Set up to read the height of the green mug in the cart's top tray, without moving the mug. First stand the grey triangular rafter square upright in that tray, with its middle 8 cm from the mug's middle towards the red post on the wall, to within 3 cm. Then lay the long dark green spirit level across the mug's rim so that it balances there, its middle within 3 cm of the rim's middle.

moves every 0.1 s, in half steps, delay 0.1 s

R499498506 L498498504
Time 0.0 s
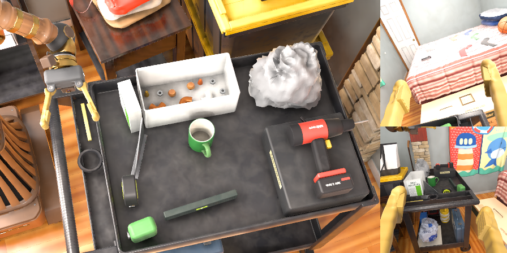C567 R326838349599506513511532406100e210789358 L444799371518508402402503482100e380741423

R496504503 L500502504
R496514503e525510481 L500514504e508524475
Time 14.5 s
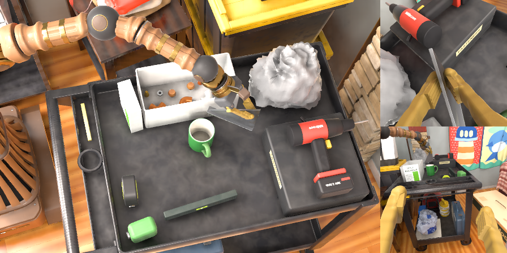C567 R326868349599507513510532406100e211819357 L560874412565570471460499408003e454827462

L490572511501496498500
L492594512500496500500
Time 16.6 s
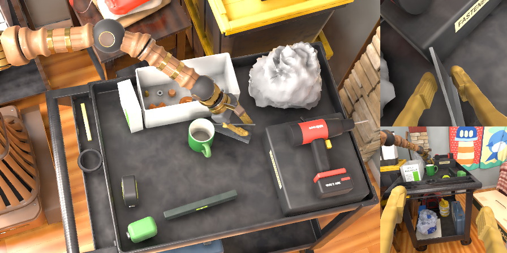C567 R326868349599507513510532406100e211819357 L559900413566570473463500407022e455835460

L431418482500486500528
L420430459501478503500
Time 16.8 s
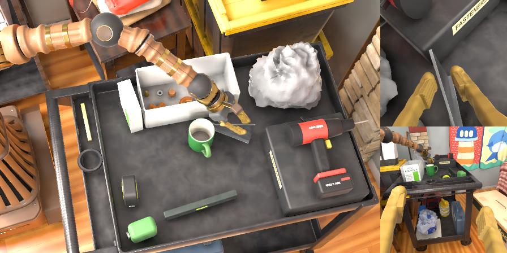C567 R326868349599506513510532406100e211819357 L557896412567570473463500407022e455831461

L413450436502472505500
L411476410504468506500
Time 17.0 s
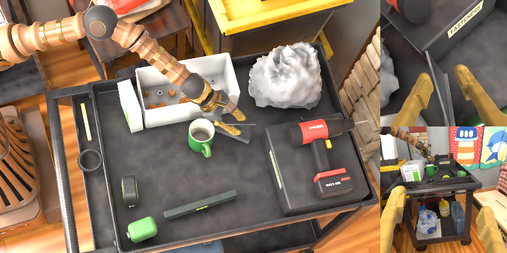C567 R325868349599506513510532406100e211819357 L550888409568570478470499405050e449813452

L411498394503464508500
L415514387503462508500
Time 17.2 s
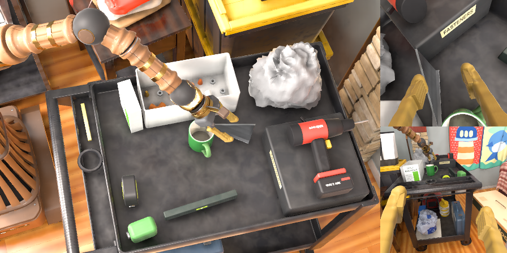C567 R325868349599506513510532406100e210819357 L543886402569571484478500402050e444806437

L416522384501462507500
L418526385501462507500
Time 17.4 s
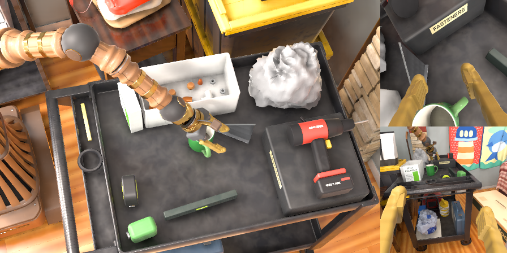C567 R325868349599506513510532406100e210819357 L537887393568573492488500401050e440805424

L419528383499464506500
L420528385499464506500
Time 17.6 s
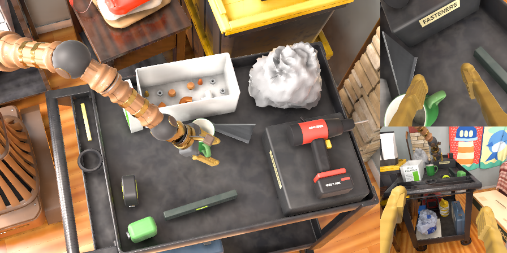C567 R325868349599507513510532406100e210819357 L531889384568574499499500400050e436806414

L422528386499464506500
L422530386499464506500
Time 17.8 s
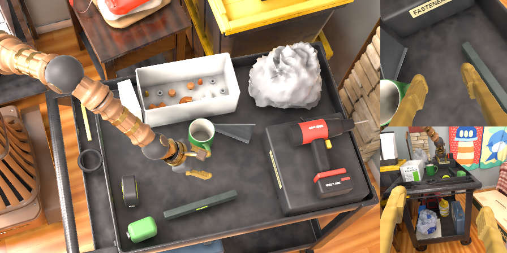C567 R325868349599507513510532406100e210819357 L527891377567574504506500400050e434807410

L426536391498464508500
L435546404497468505500
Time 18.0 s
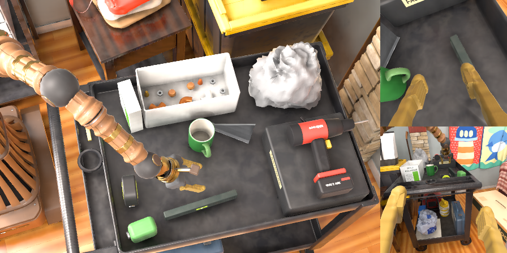C567 R325868349599507513510532406100e210819357 L520894365564576512518500402050e430814400

L449548426497474505500
L467536457498484504500
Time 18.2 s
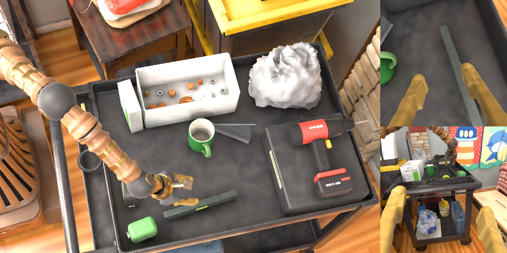C567 R325868349599507513510532406100e210819357 L515898357561577518527500404050e429821395

hold
hold
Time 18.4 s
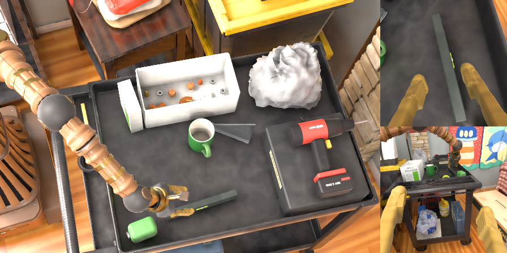C567 R325868349599507513510532406100e210819357 L513900354560578520531500405050e429824393

L494498504
hold
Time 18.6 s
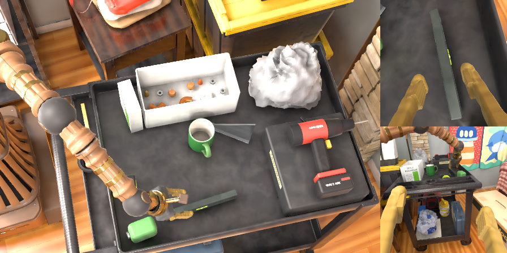C567 R325868349599507513510532406100e210819357 L513901353559578520532500405050e429826393

hold
L503522508
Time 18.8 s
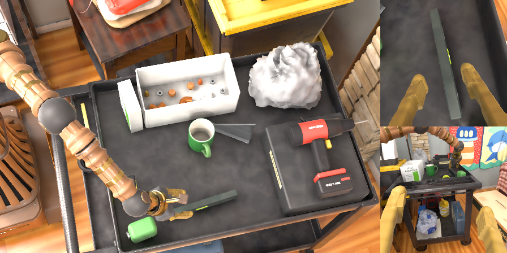C567 R325868349599506513510532406100e210819357 L513901353559578520532500405050e429826393

L512546512
L519570516
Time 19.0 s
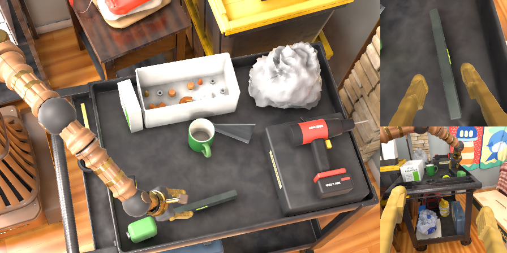C567 R325868349599506513510532406100e210819357 L513903353559578520532500405050e430828393

L520578519
L515568519
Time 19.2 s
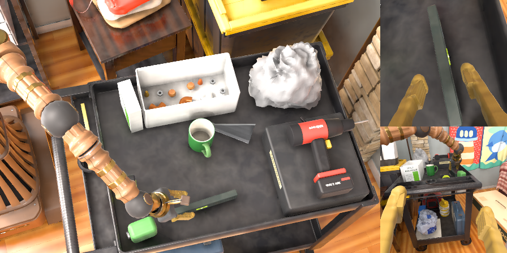C567 R325868349599507513510532406100e210819357 L515909353559578521533500405050e431834392

L509552518
L504530515
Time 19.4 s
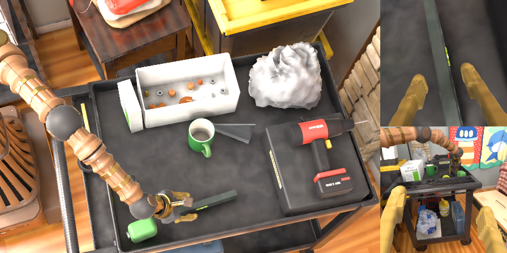C567 R325868349599507513510532406100e210819357 L517913354559578521533501405050e432838392

hold
hold
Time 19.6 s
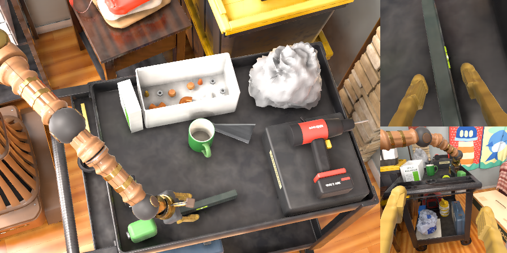C567 R325868349599507513510532406100e210819357 L518918355559578521532500405050e433842393

hold
hold
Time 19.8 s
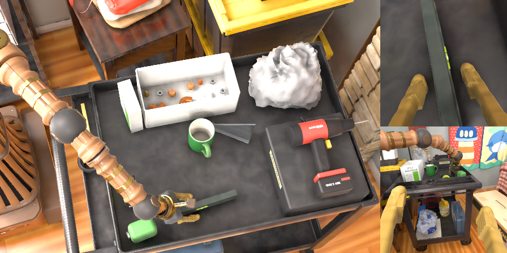C567 R325868349599506513510532406100e210819357 L518918355559578520532500405050e433842393

L490496511500500500460
L488496510500500500460
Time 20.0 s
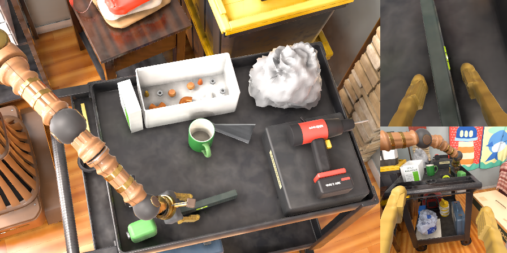C567 R325868349599506513510532406100e210819357 L518918355559578520532500405050e433842393

L488494510500500500460
L488494510501500498462
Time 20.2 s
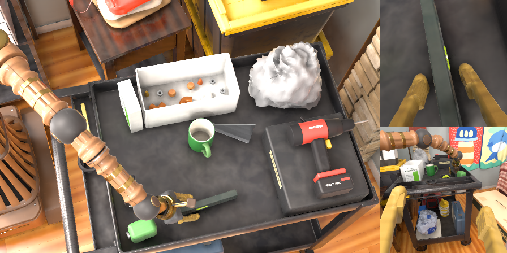C567 R325868349599506513510532406100e210819357 L518918355559578520532500405038e433843393

hold
L490494511
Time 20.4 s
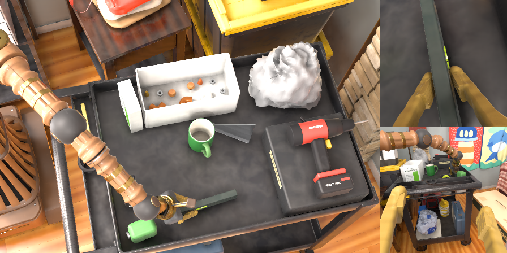C567 R325868349599506513510532406100e210819357 L518918354559578521533500405019e433843393

hold
hold
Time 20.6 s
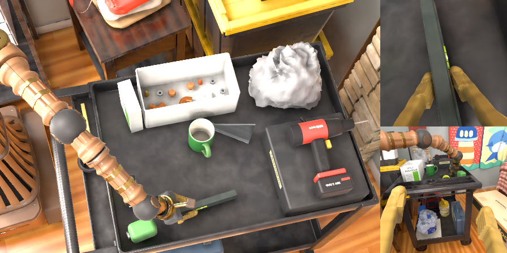C567 R325868349599506513510532406100e210819357 L518918354559578521533501405019e433843393

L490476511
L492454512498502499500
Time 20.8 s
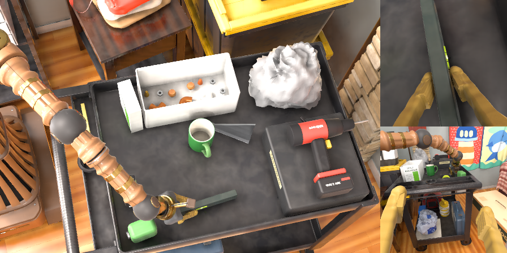C567 R325868349599506513510532406100e210819357 L518918354559578521533501405019e433843393

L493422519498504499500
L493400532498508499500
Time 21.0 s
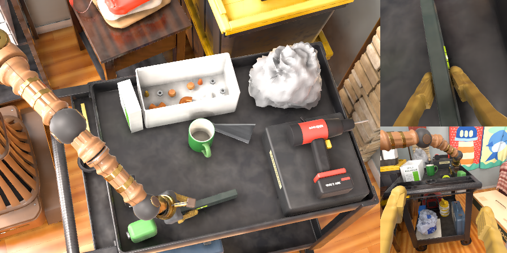C567 R326868349599507513510532406100e211819357 L518916355559578521532501405019e433841393

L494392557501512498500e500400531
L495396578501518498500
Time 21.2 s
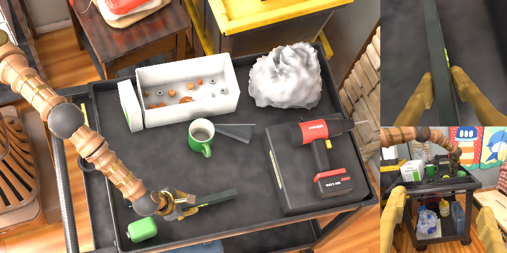C567 R326868349599506513510532406100e211819357 L518909356559578519531500405020e433833394

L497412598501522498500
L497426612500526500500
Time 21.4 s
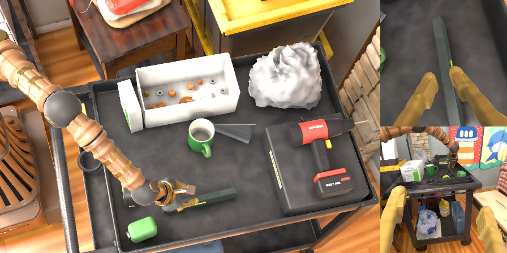C567 R325868349599506513510532406100e211819357 L518901361561578517527500404013e432821398

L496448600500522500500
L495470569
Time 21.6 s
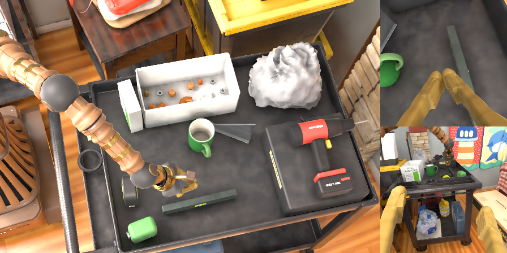C567 R325868349599506513510532406100e211819357 L519895369562577512520499402000e432811404

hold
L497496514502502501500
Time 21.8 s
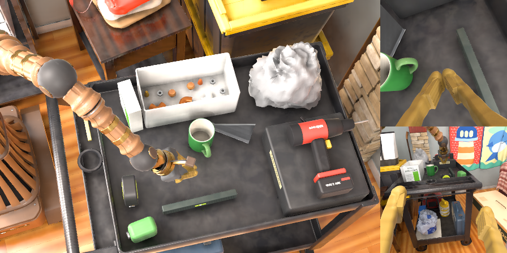C567 R325868349599506513510532406100e211819357 L518891376563578509515499401000e431804410

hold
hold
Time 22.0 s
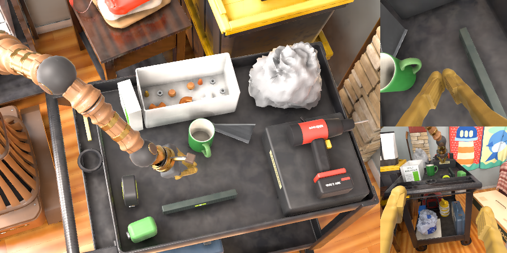C567 R325868349599506513510532406100e211819357 L518891377562578509514499401000e431804410

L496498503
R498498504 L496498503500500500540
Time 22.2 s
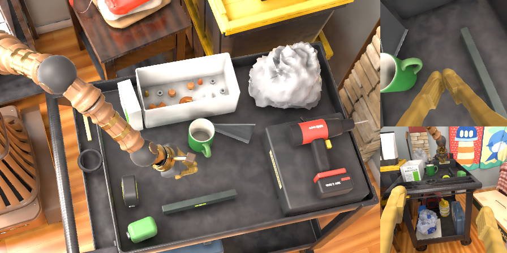C567 R325868349599506513510532406100e211819357 L518891377562578509514500401000e431804410

L496498505500500500540
L497498505500500500540
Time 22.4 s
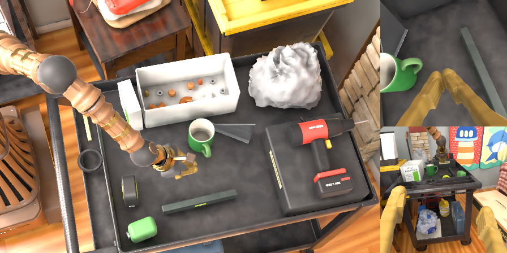C567 R325868349599506513510532406100e210819357 L518891377562578509514500401009e431803410

R498498504 L497498505500500500532
hold
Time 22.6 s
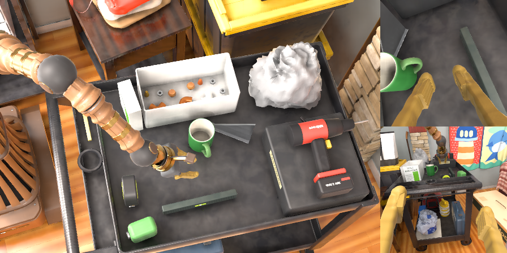C567 R326868349599506513510532406100e210819357 L518891377562578509514500401038e431803410

hold
L497498501
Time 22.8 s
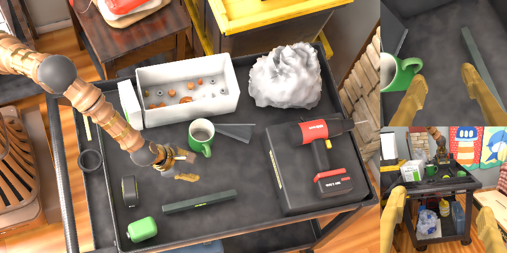C567 R326868349599506513510532406100e210819357 L518891377562578509514500401050e431803411

L491504482500498496500
L483510456501494494500
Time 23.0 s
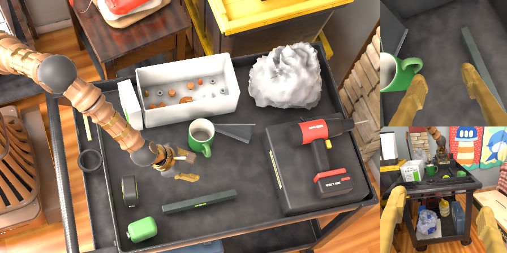C567 R326868349599506513510532406100e210819357 L518891377562578509514500401050e431803411

L479526430503490490500
L479544412503486488500
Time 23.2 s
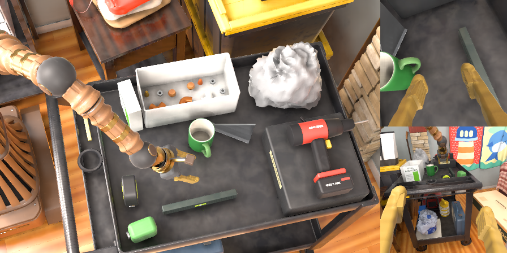C567 R326868349599507513510532406100e210819357 L517892374563577510516500401050e430806405

L487570413502486487500
L497594428501488489500
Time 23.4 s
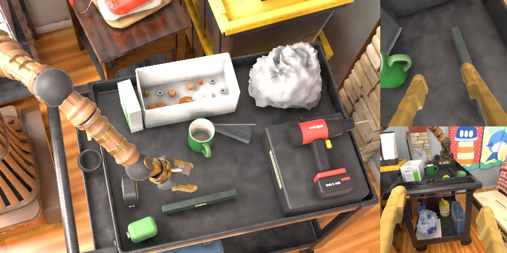C567 R325868349599507513510532406100e210819358 L516894368565575513519500402050e429809402

L509602453
L519600478500496496500
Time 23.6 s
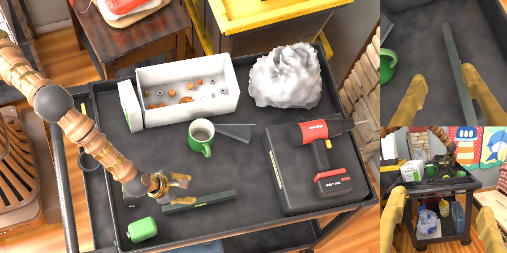C567 R325868349599507513510532406100e210819358 L516901361566573516523500403050e428818395

L521580499
L517560506
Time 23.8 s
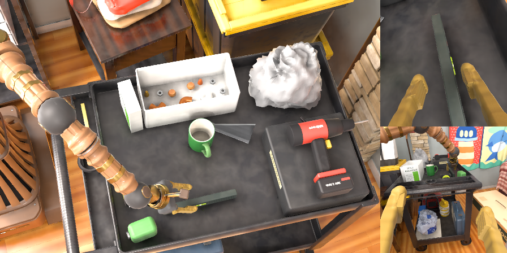C567 R326868349599507513510532406100e210819358 L518911358567572518525500403050e430831392

L511536510
hold
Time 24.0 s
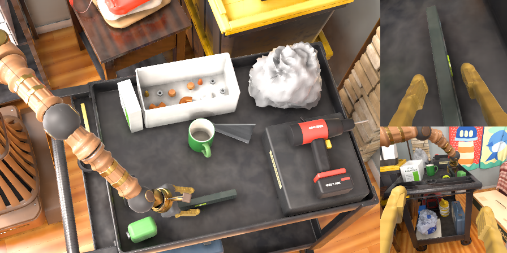C567 R326868349599507513510532406100e210819358 L520916358567572518525500403050e431836392

hold
hold
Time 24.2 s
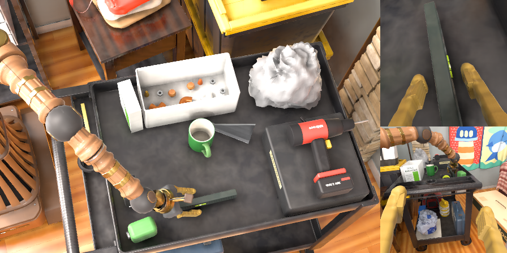C567 R326868349599507513510532406100e210819357 L521917359567572518525500403050e432837392

hold
L493496505501500498460
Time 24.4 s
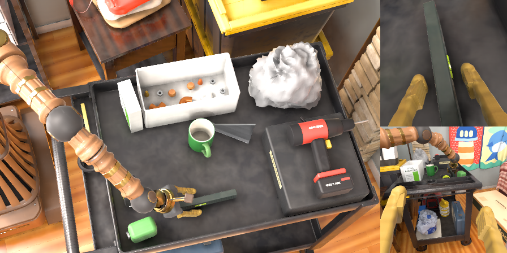C567 R326868349599506513510532406100e210819357 L521917358567572517525500403050e432837392

L493496505501500498460
L493496505500500500460
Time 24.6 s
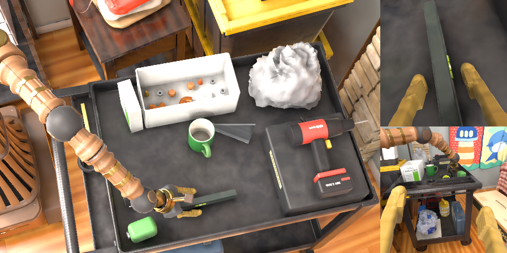C567 R326868349599506513510532406100e210819357 L521917359567572518525500403043e432837392

L493496505500502500465
hold
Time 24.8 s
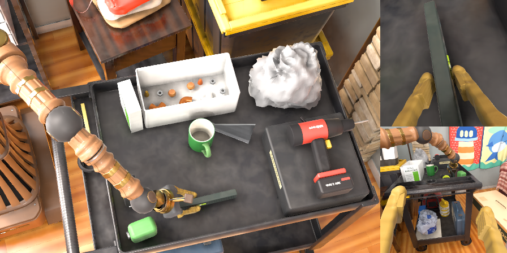C567 R326868349599506513510532406100e210819357 L521917358567572518525500403019e432837392

hold
hold
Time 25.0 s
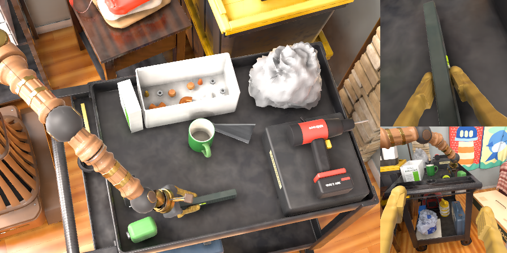C567 R326868349599506513510532406100e210819357 L521917359567572517525500403019e432837392

hold
hold
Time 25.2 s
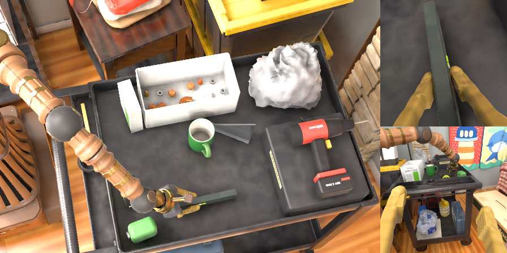C567 R326868349599506513510532406100e210819357 L521917359567572517525501403019e432837392

hold
L494496504
